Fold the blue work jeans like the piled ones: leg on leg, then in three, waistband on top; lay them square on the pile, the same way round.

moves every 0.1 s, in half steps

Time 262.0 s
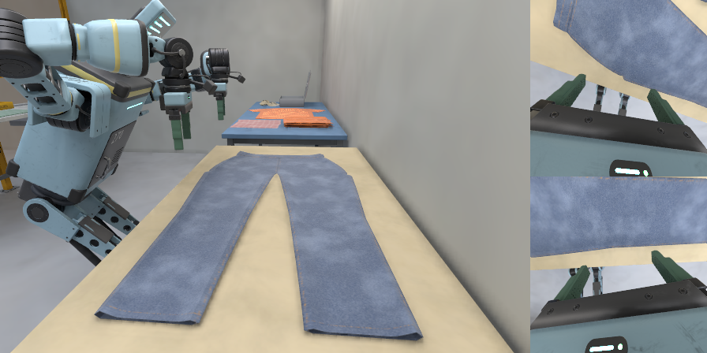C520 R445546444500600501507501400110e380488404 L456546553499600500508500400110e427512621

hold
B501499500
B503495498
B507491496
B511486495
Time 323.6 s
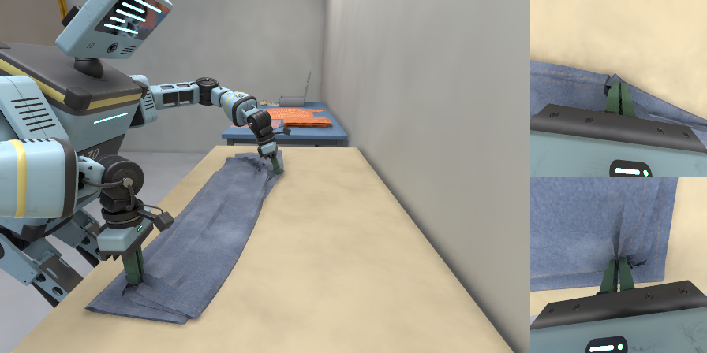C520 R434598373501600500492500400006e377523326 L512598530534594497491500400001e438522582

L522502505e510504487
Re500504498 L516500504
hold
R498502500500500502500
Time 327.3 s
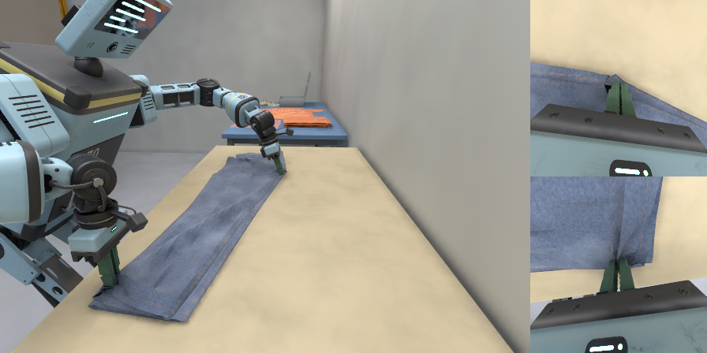C520 R423597371500600500492500400006e365527324 L515599530534594497491500400001e439523580

R500506498 L498496502
R500502496500500500512 L496494501
R499502492 L496490500
R499500488498500500511 L496486500500500500508
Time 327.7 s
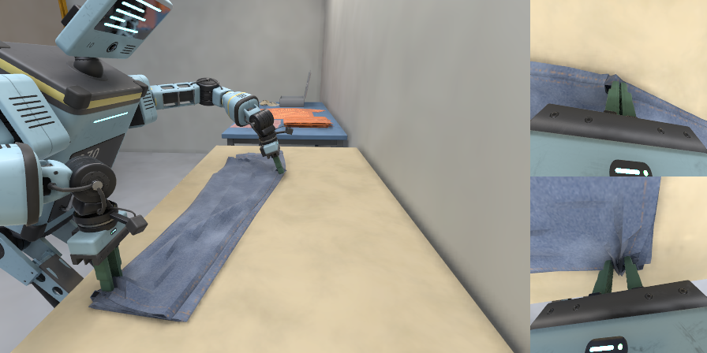C520 R423598370500600501492501400022e364528324 L514598530534594497491500400002e439522580

R500500486 L494480497500500502500
R500500484500500500511 L493472495501500504510
R498500484 L491460493501500504500
R498500486500500500511 L489450493501500506508
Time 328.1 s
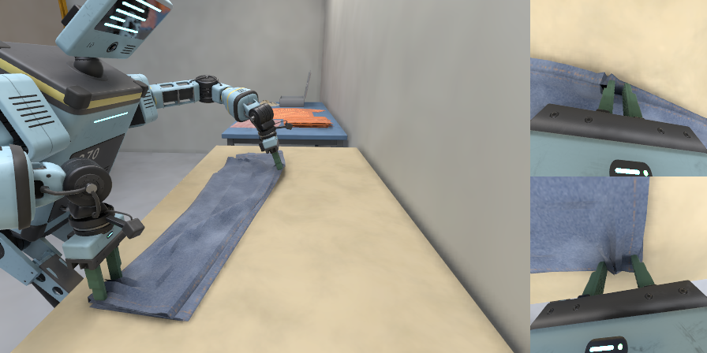C520 R423598367500600500492500400044e361529324 L513592529533595497491500400015e438519580

R499500488 L487442490499500506500
R501498490 L485440490499500506509e494478503
R501490492 L483442494501500506500
R503478494500500500503 L482446500501500506511
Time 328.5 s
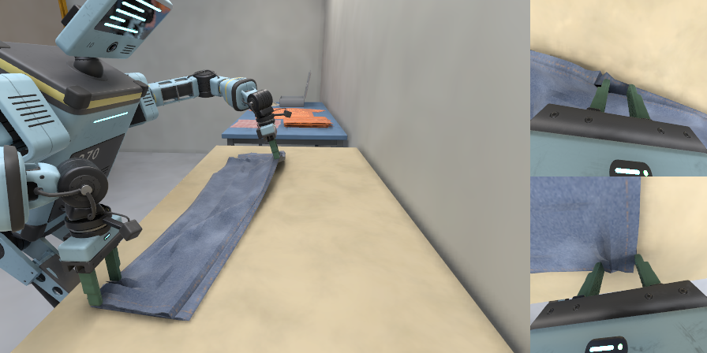C520 R423597365500600500492500400055e359529324 L509579527528596497491500400032e437514581

R506462497 L479452505501500506500
R508448497500500500503 L474454511501500506510
R512446499 L469458518501500506500
R512452498498498500505 L469460524501500508509
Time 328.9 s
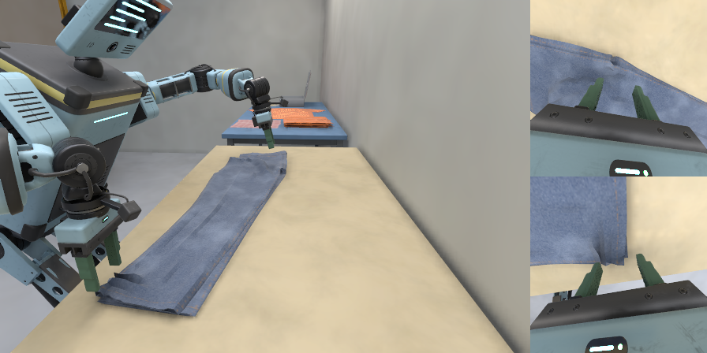C520 R425587364500600501492501400061e360528324 L504569530524597498491500400053e434509584

R516456498498492500500 L466464530499500508500
R522462499500486502504 L466466532499500506509e472494529
R529464498500482502500 L465468536501500506500e472500529
R532466498500482500505 L465472536501500506506
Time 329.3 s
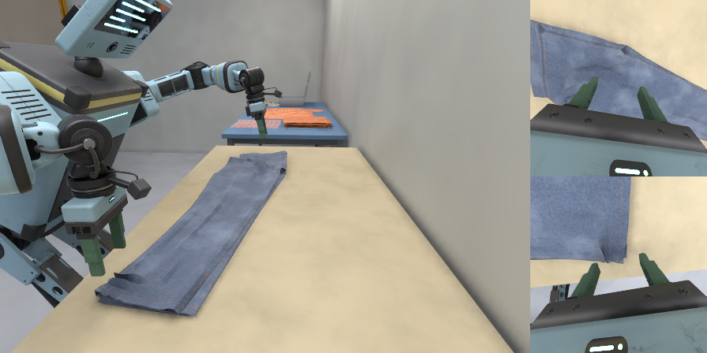C520 R430579363500600500501500400070e364524324 L496561537519598498491500400071e428507590

R537468497500484500500 L467474536501500506500
R541468497500484500505 L470476535499500506506
R545470497500484500500e541480507 L472480531
R545474497500484500500 L474484527501500504500
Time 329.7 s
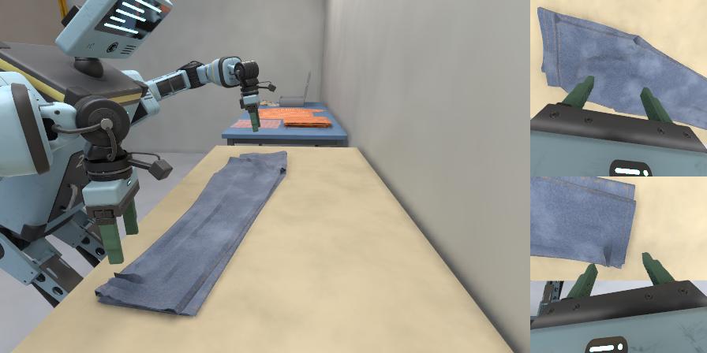C520 R438571363500600500513500401080e372520325 L490556544516599498491499400083e421507595

R526486499 L484490516
R510494499
hold
hold
hold
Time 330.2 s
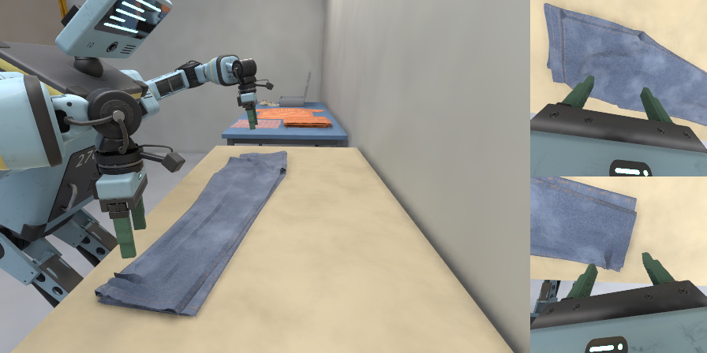C520 R442570362500600500517500401080e375518326 L488555546514599499491500400083e420507596

B500503500
B500508500
B499514500
B499520500
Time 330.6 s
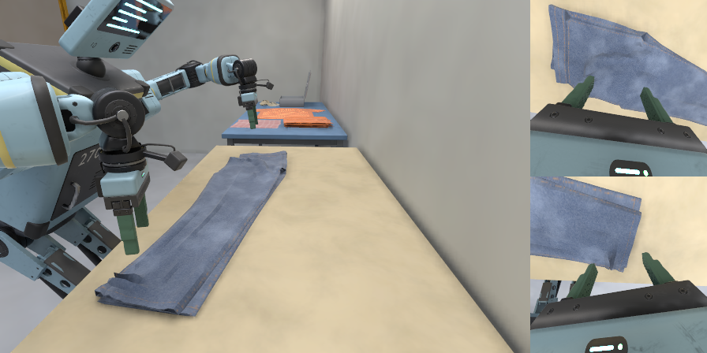C520 R442570366500600500517500401080e375518329 L488555550514599499491500400083e420506599

B500524500
B500528500
B500532500
B499534500
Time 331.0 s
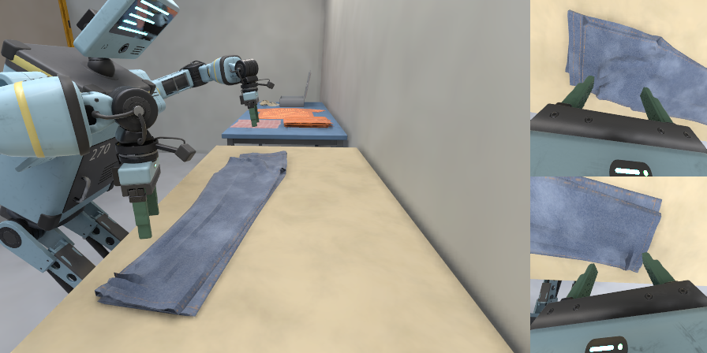C520 R443570377500600500517500401080e376518341 L489555561514599499491500400083e421507611

B499535500
B499536500
B500536500
B500534500
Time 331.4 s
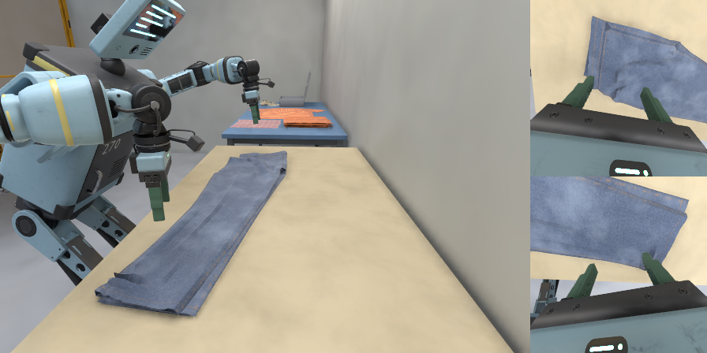C520 R444570395500600500517500401080e377518356 L490555579514599499491500400083e422507627

B500532500
B499529500
B499525500
L500500500 B500520500
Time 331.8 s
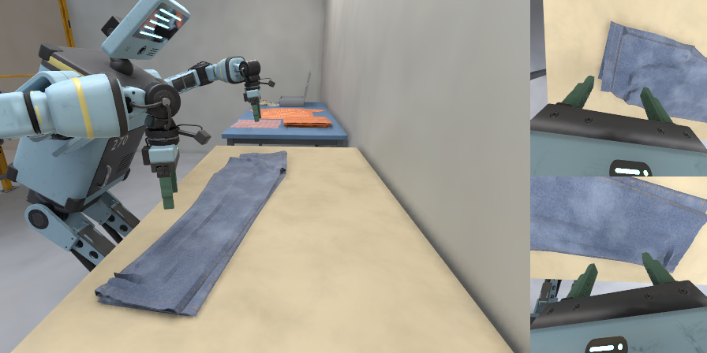C520 R445569407500600500517500401080e378518369 L491555591514599499491500400083e423507639

B500515500
B500509500
hold
hold
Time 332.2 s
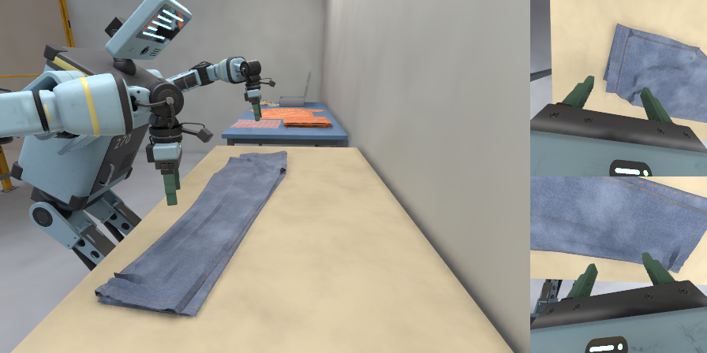C520 R445569410500600500517500401080e378518373 L491555594514599499491500400083e423507644

hold
hold
hold
R500502470500506500497
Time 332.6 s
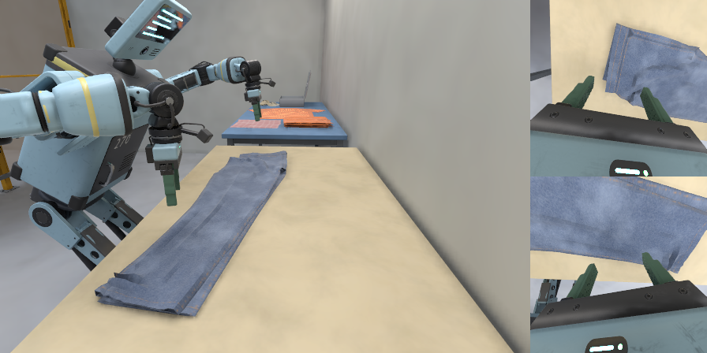C520 R445570409500600500517500401079e378518373 L491555594514599499491500400083e423507644

R500506434500510500494
R501508411502514500500
R502510405502516498496
R502516403502520498500
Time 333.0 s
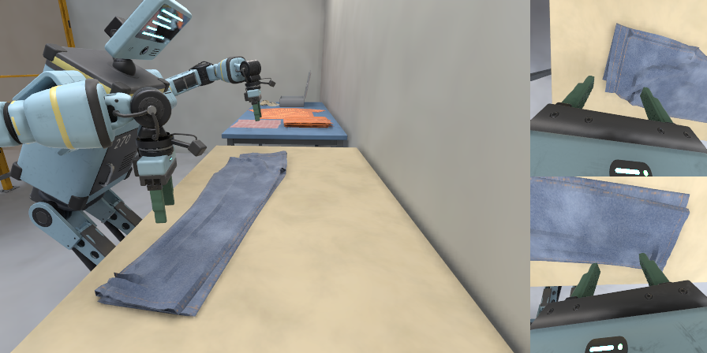C520 R445572390500600502505502400070e372522372 L491555594514599499491500400083e423507644

R500520403500522500496
R501524409500522500500
R500528419502522500496
R500532434502522500500
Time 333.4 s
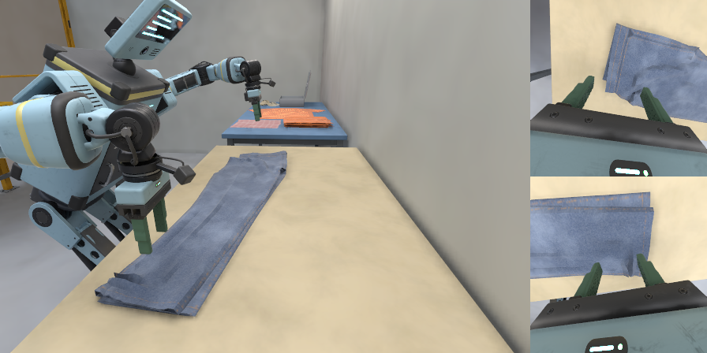C520 R445577373500600503491503400062e368524371 L491555594514599499491500400083e423507644

R500534448500520498500
R503536462500514498500
R501538474500508500500
R500540482502504500500
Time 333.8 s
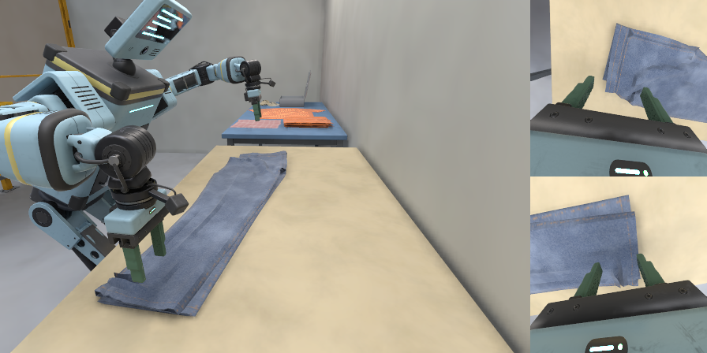C520 R445585364501600504480504402062e368525371 L491555594514599499491500400083e423507644

R502540486502504498497
R501538492
R500532496
R498518498
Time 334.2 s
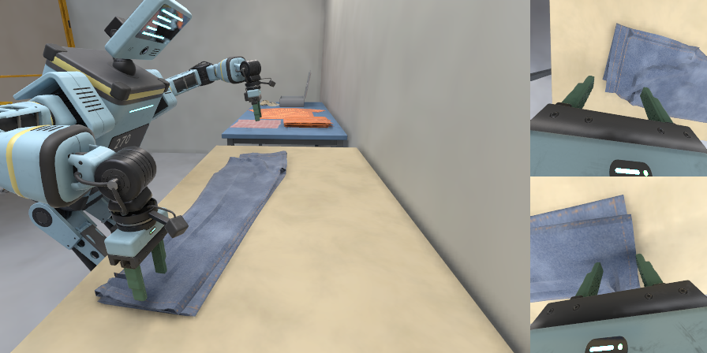C520 R445593362501600505478505403059e369526371 L491555594514599499491500400083e423507644

hold
R500500500
hold
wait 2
R496508500
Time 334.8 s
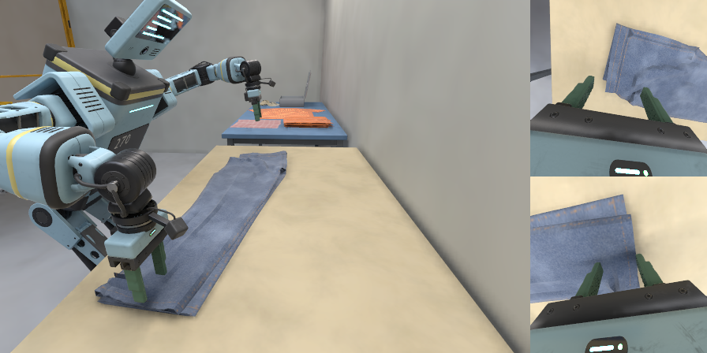C520 R445593362501600505478505403059e369526371 L491555594514599499491500400083e423507644

R492516499500502500500
R490518499
R492516499
R496514500
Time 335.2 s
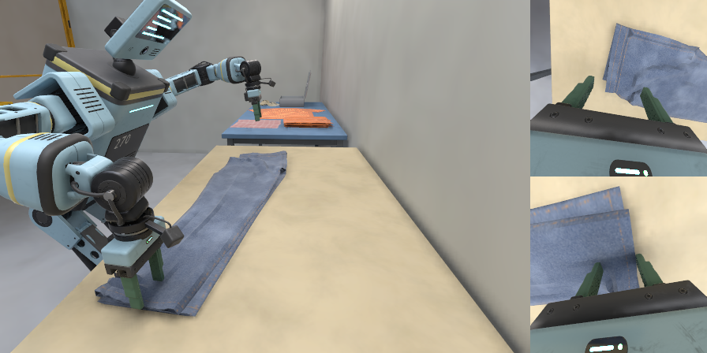C520 R443597362501600505477505403059e368527371 L491555594514599499491500400083e423507644

R498512500
R498512500502500500500
R500512500502500500497
R500508500
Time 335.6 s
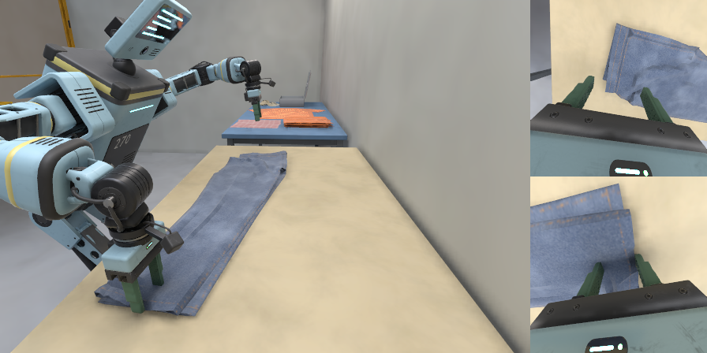C520 R443599362501600505477506403056e368527371 L491555594514599499491500400083e423507644

R500506500500500500492
R500504502
R500502502500500500493
R500502504
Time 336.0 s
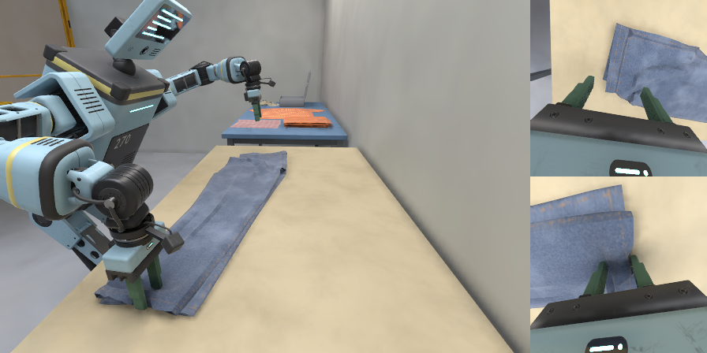C520 R443599362501600506477506403042e368527371 L491555594514599499491500400083e423507644

R501502504500500502493
R501502506
R501504506500500500493
R501502508
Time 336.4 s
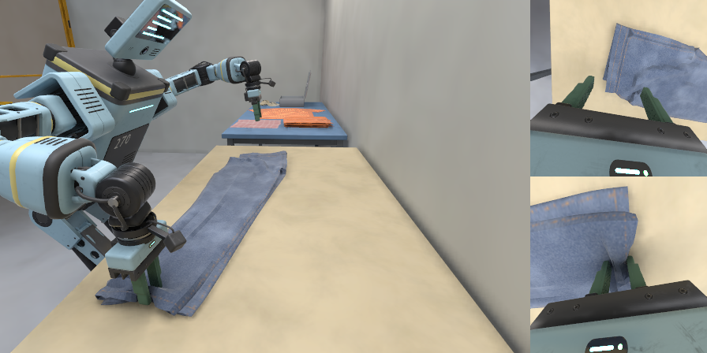C520 R443600364501600506477506403029e369527371 L491555594514599499491500400083e423507644

R501502508500500500493
R501504508
R501504508500500500492
R501504508
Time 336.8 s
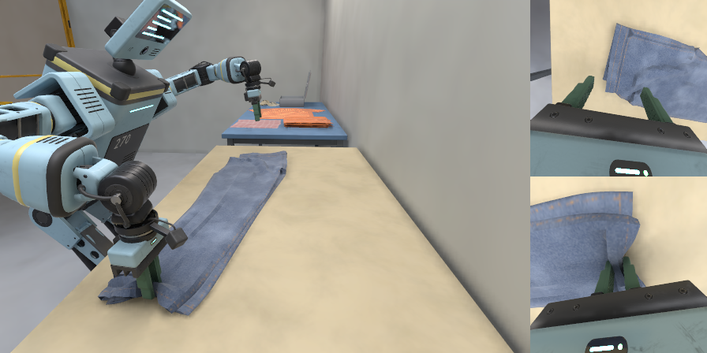C520 R443599365501600506477506403017e369527371 L491555594514599499491500400083e423507644

R501506508500500500492
R501504508
R501506506500500502493
R501504506
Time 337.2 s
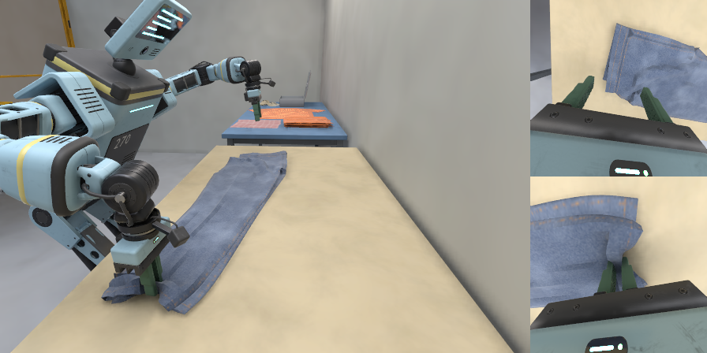C520 R444599367501600505477505403011e369527371 L491555594514599499491500400083e423507644

R500504504
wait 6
R500504502
hold
hold
hold
R499490506498500500500
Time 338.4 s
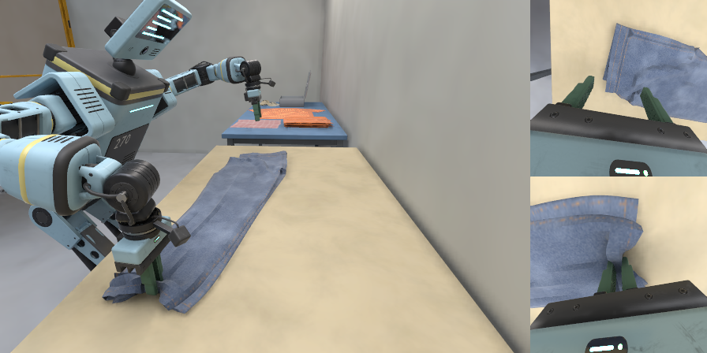C520 R444599367501600505477505403011e369526371 L491555594514599499491500400083e423507644

R501476510496500501500
R502464512494500501500
R504458517494500501500
R504452519492500501500
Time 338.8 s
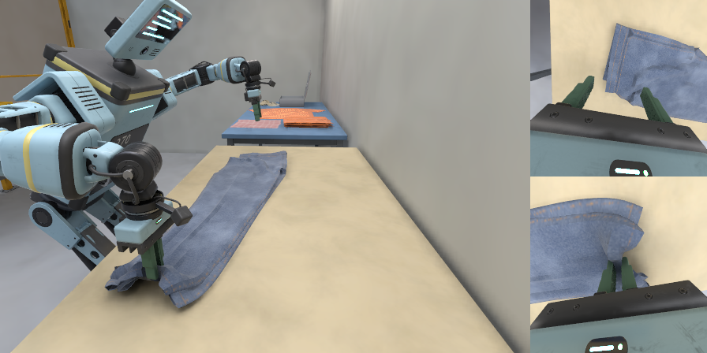C520 R444591370500600501477501403011e369526371 L491555594514599499491500400083e423507644

R505448523492500503500
R505448527492500503500
R506448529490500503500e510492499
R506448531490500503500e516490500
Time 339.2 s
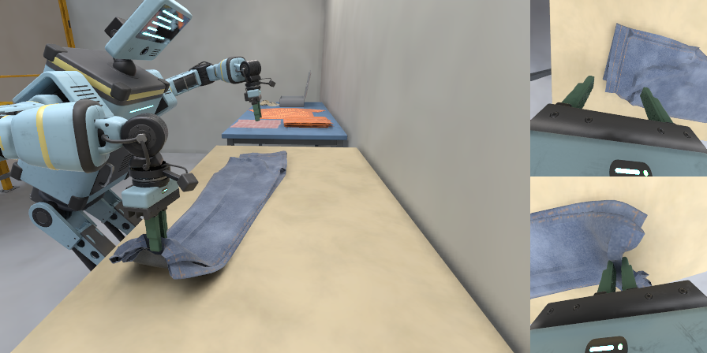C520 R446580376499600493477493403011e370524371 L491555594514599499491500400083e423507644

R506450533492500503500e520488502
R508450535492500503500
R507454537492500503500
R509454539492500501500
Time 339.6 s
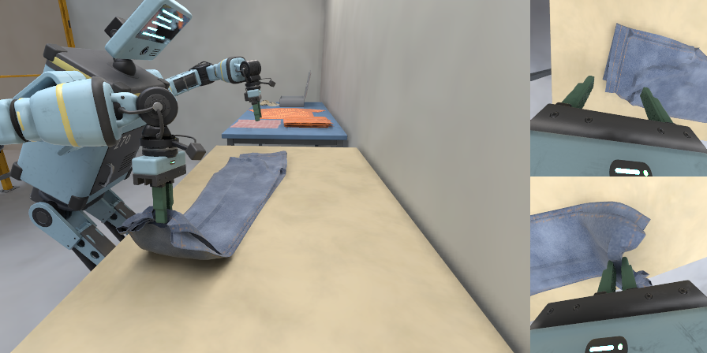C520 R448569384497599487477486404010e375520372 L491555594514599499491500400083e423507644

R507460539492500503500
R507464537494500503500
R508468535494500501500
R506472531494500501500
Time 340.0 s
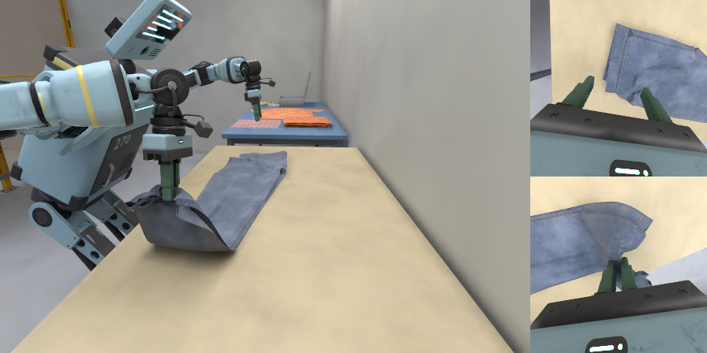C520 R450562392496598481478481404010e380515374 L491555594514599499491500400083e423507644

R507478527496500501500
R504486517
hold
hold
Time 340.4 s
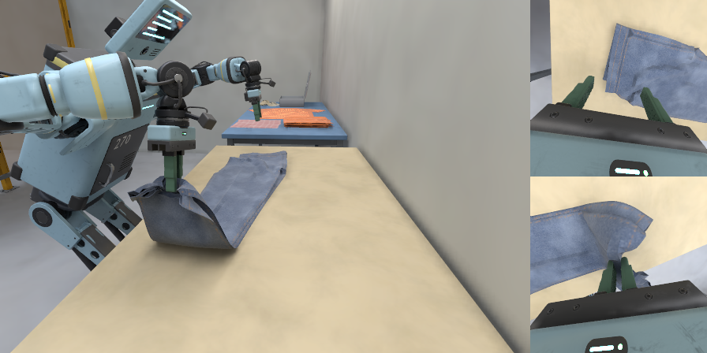C520 R450559395495598480478480405010e383513375 L491555594514599499491500400083e423507644

hold
hold
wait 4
R500500500 B501504500
B501509500
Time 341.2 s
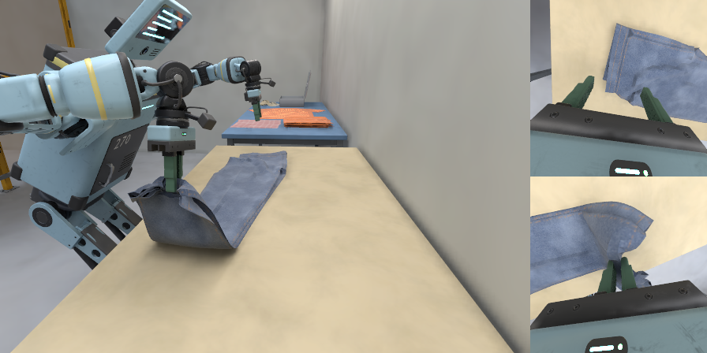C520 R450560395495598481478480405010e383513375 L491555594514599499491500400083e424507644

R502498502498500500500 B502513500
B502517500
B502521500
B503524500
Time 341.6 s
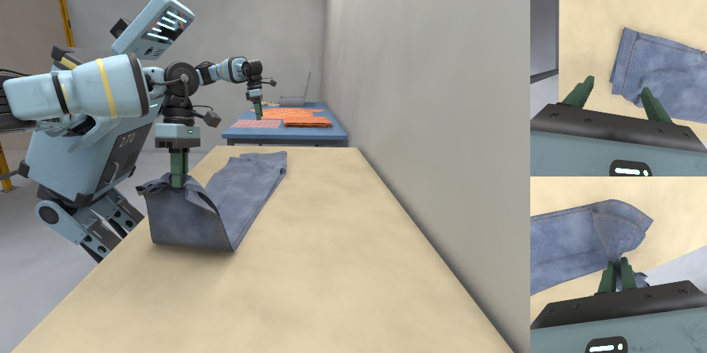C520 R452560402495598480477479405010e385513382 L493555601514599499491500400083e425507651

B504527500
B504530500
R500500502 B504533500
B504535500
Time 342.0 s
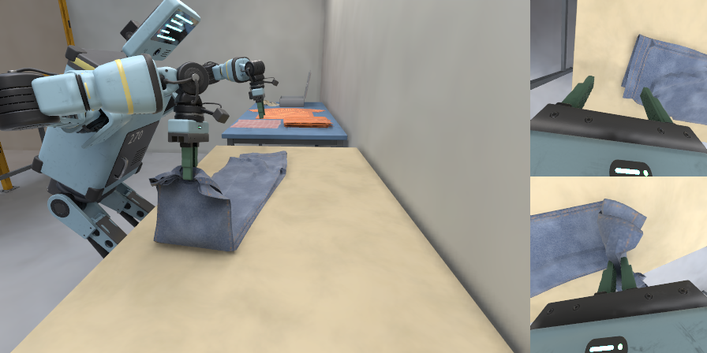C520 R455560415495598480478479405010e388513395 L496555614514599499491500400083e428507664

B505536500
B505537500
B505538501
B505538501
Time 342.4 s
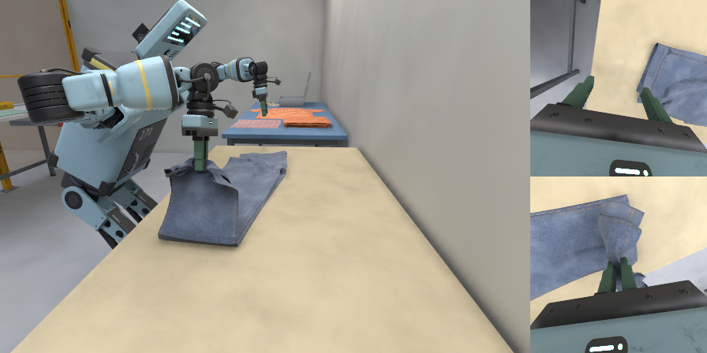C520 R458560431495598480478479405010e391513411 L499555630514599499491500400083e431507680

B505538500
B505537500
B505536500
B504534500
